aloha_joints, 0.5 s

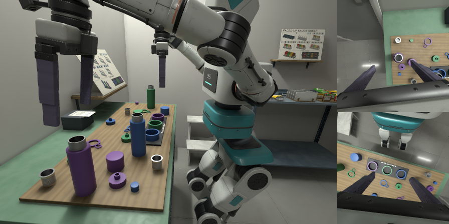R joints 128 9 -91 84 -52 98 -103, 372 16 271, 0 0 -100, 0 100 0, 128. L joints 125 39 -110 46 -73 100 3, 586 409 276, 17 -1 -99, -4 -100 0, 128. Torso joints 298. Base. Camera 395 772 394, -7 -94 -33, -100 7 2
[2.180, 0.676, -1.925, 0.806, -1.272, 1.754, 0.058, 1.00, 2.243, 0.155, -1.593, 1.463, -0.915, 1.714, -1.790, 1.00, 0.298, 0.000, 0.000, 0.000]

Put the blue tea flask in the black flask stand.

[2.183, 0.685, -1.924, 0.810, -1.274, 1.753, 0.054, 1.00, 2.243, 0.146, -1.593, 1.457, -0.915, 1.715, -1.788, 1.00, 0.298, 0.000, 0.000, -0.076]
